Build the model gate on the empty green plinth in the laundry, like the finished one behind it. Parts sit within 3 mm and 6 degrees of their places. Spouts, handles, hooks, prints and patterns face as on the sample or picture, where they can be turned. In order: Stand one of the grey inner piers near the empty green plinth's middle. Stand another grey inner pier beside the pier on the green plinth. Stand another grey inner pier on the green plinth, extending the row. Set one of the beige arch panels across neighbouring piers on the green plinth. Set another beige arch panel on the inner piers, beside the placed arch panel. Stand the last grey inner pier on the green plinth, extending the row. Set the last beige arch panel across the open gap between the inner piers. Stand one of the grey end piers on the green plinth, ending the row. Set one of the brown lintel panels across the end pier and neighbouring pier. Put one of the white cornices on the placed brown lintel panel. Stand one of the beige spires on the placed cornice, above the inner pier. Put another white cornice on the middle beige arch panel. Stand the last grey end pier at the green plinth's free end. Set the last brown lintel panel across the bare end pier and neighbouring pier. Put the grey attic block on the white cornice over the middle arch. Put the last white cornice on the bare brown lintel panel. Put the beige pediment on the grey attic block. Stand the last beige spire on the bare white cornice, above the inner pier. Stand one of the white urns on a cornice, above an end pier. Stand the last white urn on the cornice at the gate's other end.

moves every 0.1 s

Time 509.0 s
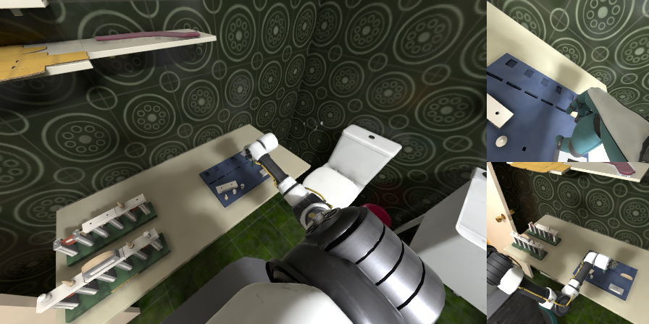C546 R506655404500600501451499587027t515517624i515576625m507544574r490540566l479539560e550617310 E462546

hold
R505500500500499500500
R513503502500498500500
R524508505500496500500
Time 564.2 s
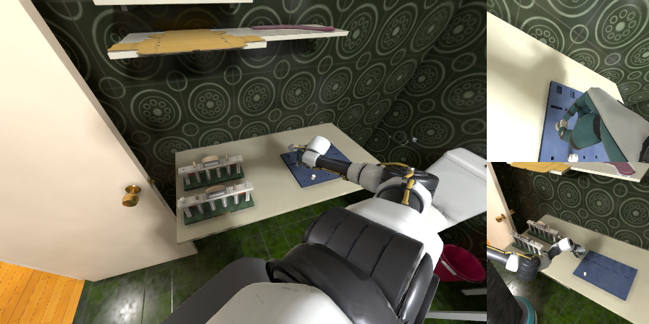C546 R570656406500600500506500600005t515532624i516560625m507544564r490541557l479541552e592582307 E462546

R446487503500493501500t503512497m500501499r500502499l500501499
R446488503500493500500
R445489504500494500500
R445489504500494500500
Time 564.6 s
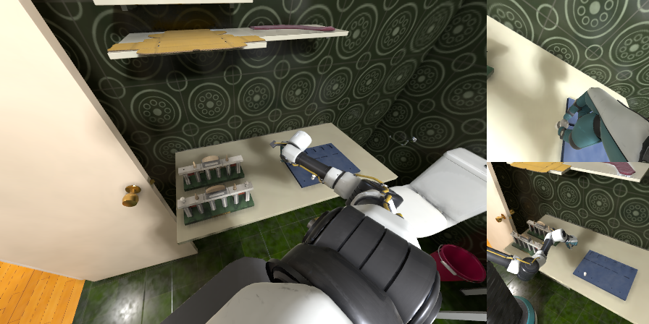C546 R547652408500600500496500600006t516532624i516560625m507545563r490543556l478542551e580598308 E462546

R445489504500493500500
R446490504500493500500
R446491504500493500500
R446491503500494500500
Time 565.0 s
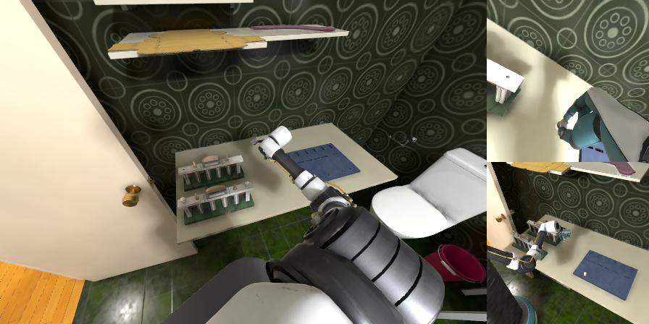C546 R525648410500600500486500599006t516532624i516560625m507545563r490543556l478542551e560611312 E462546

R446491503500494500500
R445492504500493500500
R446493504501493500500
R449496503501494500500
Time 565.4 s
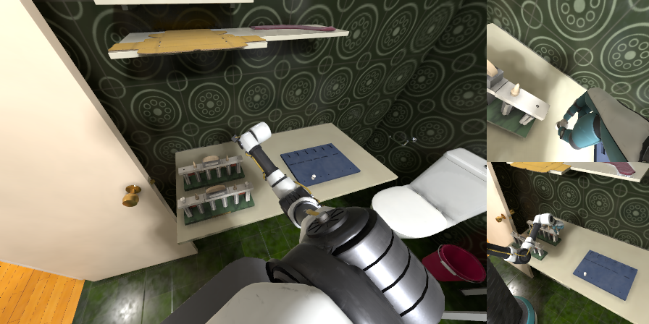C546 R505645411500600500478500597006t516532624i516561625m507545563r490543556l478542551e537615315 E462546

R456499502500495500500
R470503501500496500500
R485506500
R496505499
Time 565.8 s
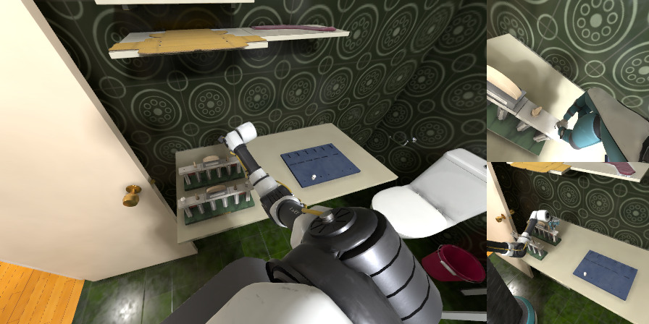C546 R489647413500600500471500596006t516532624i516561625m507545563r490543556l478542551e525615316 E462546

hold
hold
hold
hold
R499498498
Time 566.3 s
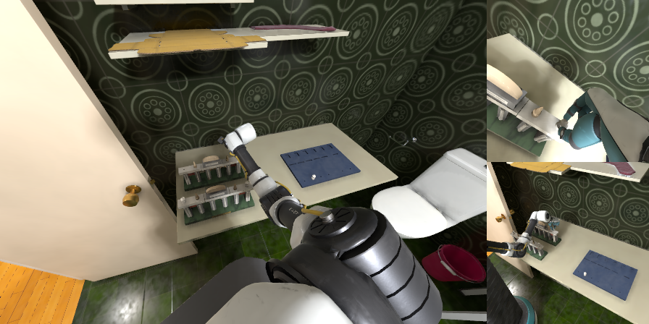C546 R489648413500600500471500596006t516532624i516561625m507545563r490543556l478542551e524615316 E462546

R500498499
R501499499
hold
hold
hold
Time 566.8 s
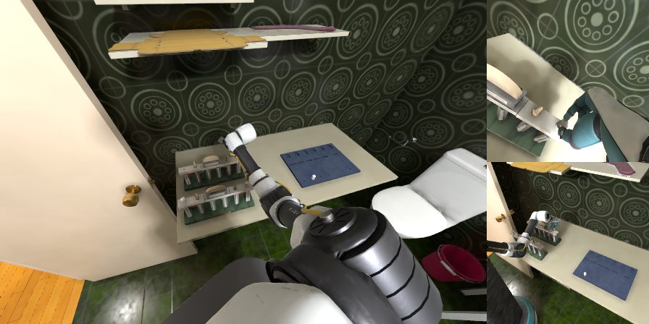C546 R489648413500600500471500596006t516532624i516561625m507545563r490543556l478542551e524615316 E462546

R500498499
R501499499
R501500500
R501501499
R500502499
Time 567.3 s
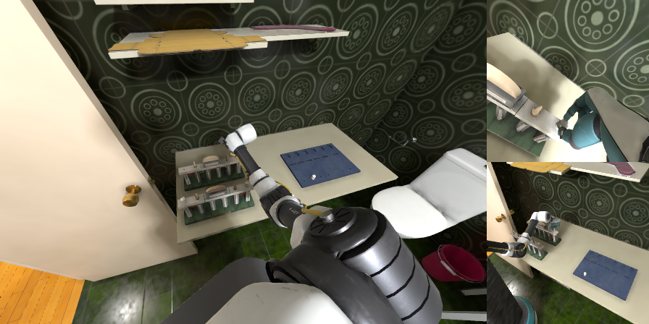C546 R489649413500600500471500596006t516532624i516561625m507545563r490543556l478542551e525615316 E462546

R500503499
hold
hold
hold
R500500498
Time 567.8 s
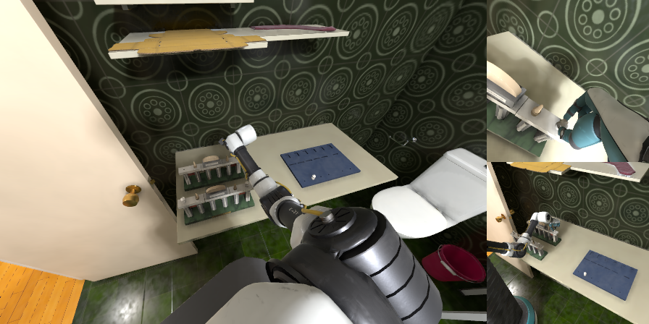C546 R490650413500600500471500596006t516532624i516561625m507545563r490543556l478542551e525615316 E462546

R500501498t502509497i501492498
R500501498t500503499i500497499
Rt500499500i500501500
R500498499t500497500i500503500
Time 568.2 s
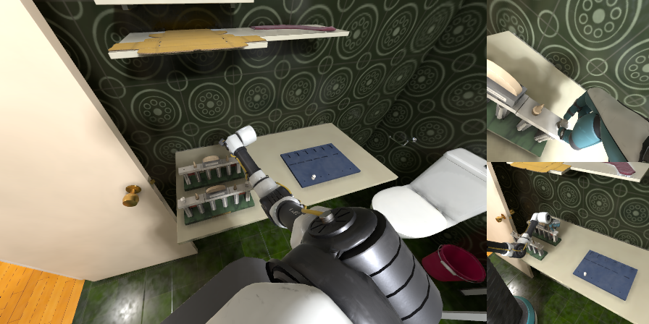C546 R490651413500600500471500596007t516531624i515562625m507545563r490543556l478542551e525615316 E462546

R500495499t500495500i500505500
R500488499t500494500i500506500m500498503r500500503l500498504
R501482498t500495500i500505500m500499504r500499504l500499503
R507481497m500498508r500498507l501498506
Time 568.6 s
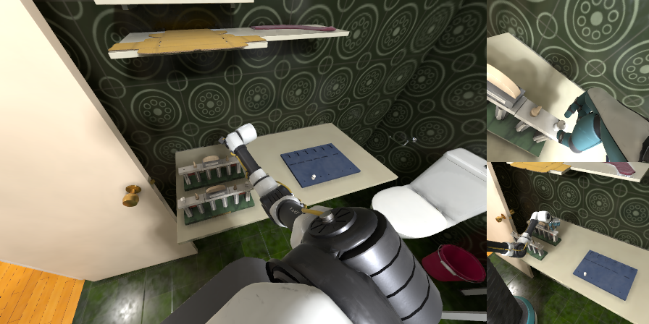C546 R490647413500600500471500596016t515525624i516568625m507544566r490542559l478541553e525615317 E462546

R516485496m500499507l500500503
R532493494m499500506r500501503l500500503
R546499493m499500502r500500502l500500502
R554504491m500501502r500500502
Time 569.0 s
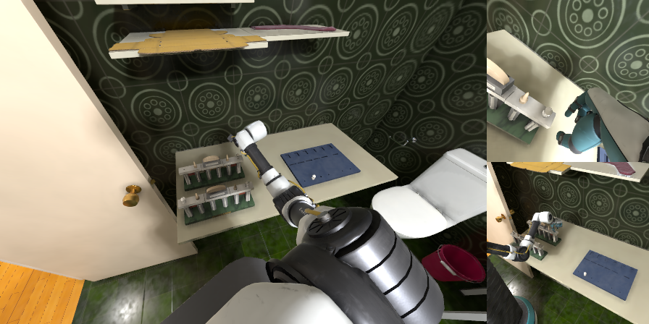C546 R502644412500600500471500596017t515524624i516569626m506543573r490541564l478540558e539615316 E462546

R555506491i499500500
R555508491r500499501l501500501
R554508491
R554509491l500499501
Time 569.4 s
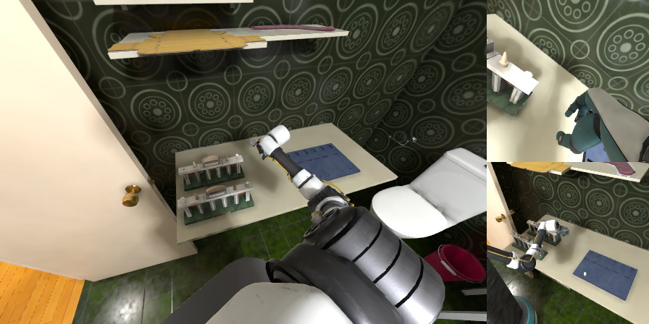C546 R525648408500600500471500596018t515524624i515570626m507544574r490540566l479540559e565608312 E462546

R554510492l500499501
R554510492
R554510492
R553511492
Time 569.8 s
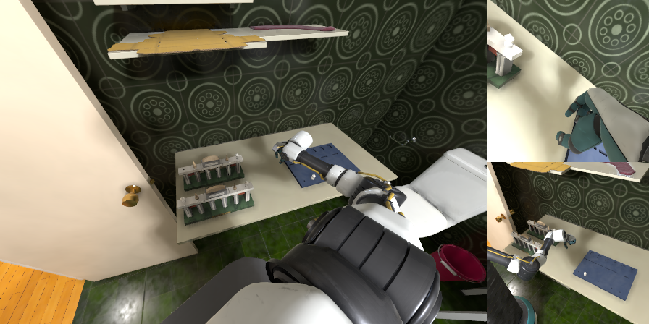C546 R547653405500600500471500596018t515524624i515570626m507544574r490540566l479539560e586591308 E462546

R553512492
R554512491
R554512491
R553514491
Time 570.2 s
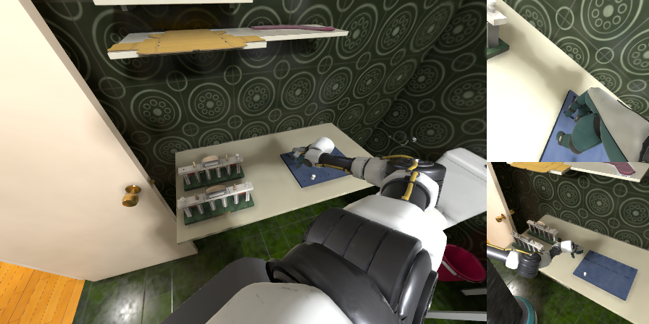C546 R570659402500600500471500596018t515524624i515570626m507544574r490540566l479539560e594573309 E462546

R551515491
R550517491
R546519492
R534523493
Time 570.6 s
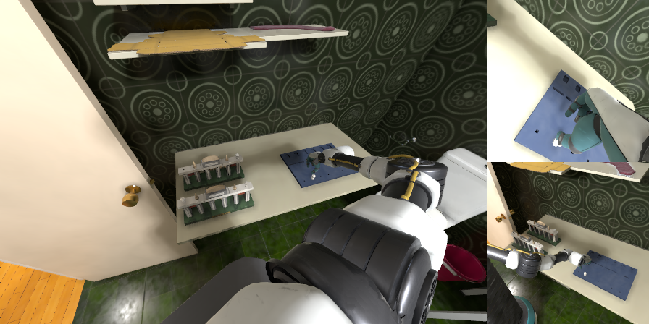C546 R592667400500600500472500596018t515524624i515570626m507544574r490540566l479539560e593576308 E462546

R520525494
R508523495
R500517497
R497508498
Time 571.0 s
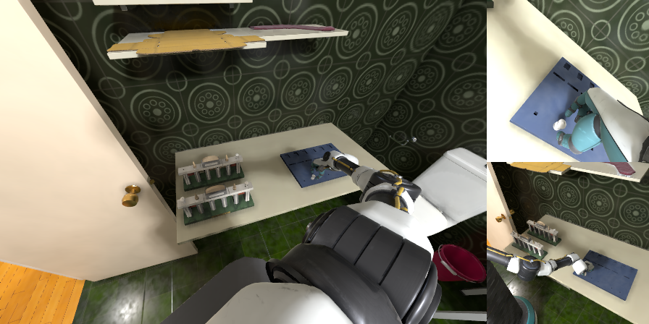C546 R598677398499600500471500596018t515524624i515570626m507544574r490540566l479539560e587589308 E462546

hold
hold
hold
hold
R498497499
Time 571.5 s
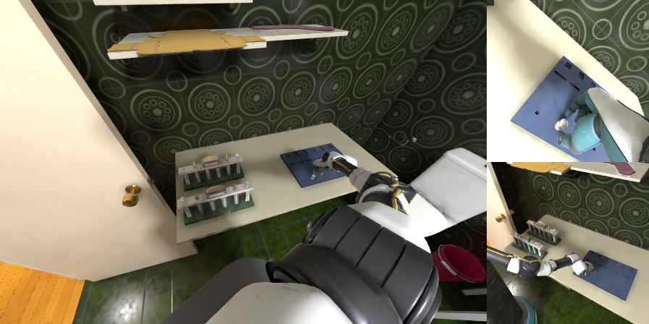C546 R598678398500600500471500596018t515524624i515570626m507544574r490540566l479539560e586590308 E462546

hold
hold
R498497498
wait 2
R498498498t499505500i500494500
R497499498
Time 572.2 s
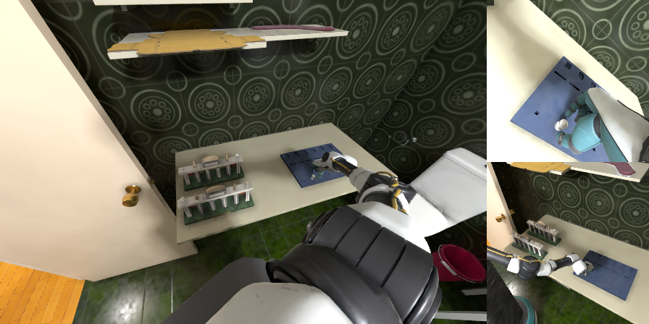C546 R598678398500600500471500596016t515525624i515568626m507544574r490540566l479539560e586590308 E462546

R497499498t500505500i501494500
Rt500505500i501494500
Ri500494500
Rt500504500i500494500
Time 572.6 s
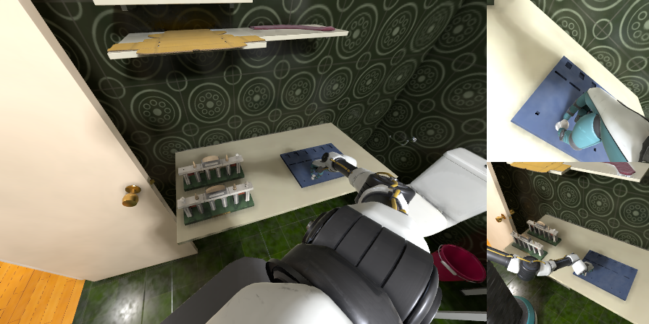C546 R597679398500600500471500596007t515531625i515561626m507544574r490540566l479539560e586590308 E462546

Rt501503499i501496499
Rt501508498i501492497m500500498r500501498l500501498
R499493498t501512496i502489495m500500497r500500497l501500497
R498488498m500500497r500500497l501500497
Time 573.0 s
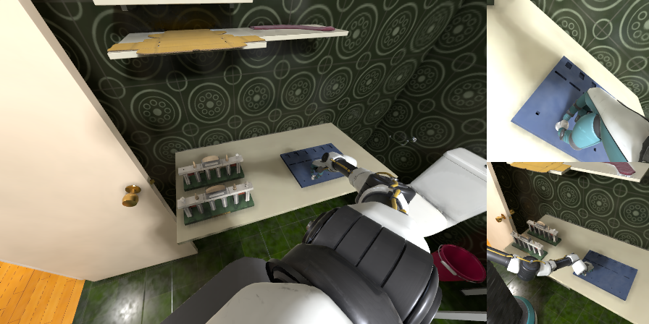C546 R598678398500600500471500596005t515531624i516559625m507544573r490540564l479539558e587590308 E462546

R496480499t501513496i502488496m500500497r500500497l501501497
R491474499500499500500m500500497r500500497l501500498
R476471498500498500500m500500497r500500497l500500498
R460472497500497500500t501512497m500500497r500500497l500500498
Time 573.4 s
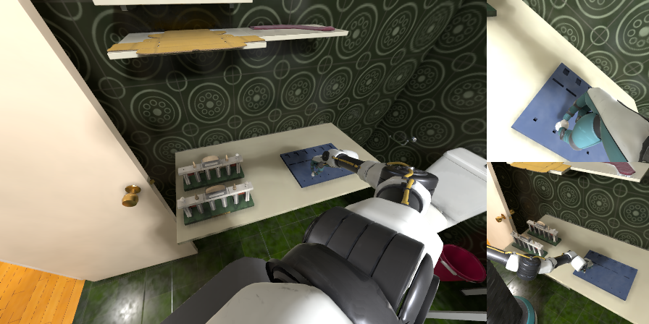C546 R593669398500600500470500595005t515532624i516560625m507544569r490540560l479539555e593578308 E462546

R448478496500496500500
R443484495500496500500m500500497r500501498l500501498
R442488493500496500500
R442489491500496501500m500500497r499501498l500501498
